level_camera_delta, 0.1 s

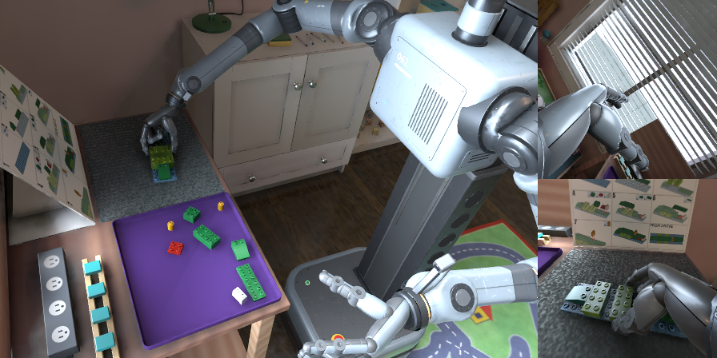R -239 830 945, 15 85 -51, -98 8 -17, 38, tips 18 10 124, 27 82 125, 6 45 64, -14 43 57. L 133 553 295, -96 -3 27, 27 -8 96, 96, tips 17 13 122, 29 -106 123, 6 -107 125, -18 -107 121. Base. Camera 849, 7 70 71, 99 -10 0

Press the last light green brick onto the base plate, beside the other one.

R500501500500500499486t500504500i499496500m500500500r500500500 L497500501500500500500 B500500500
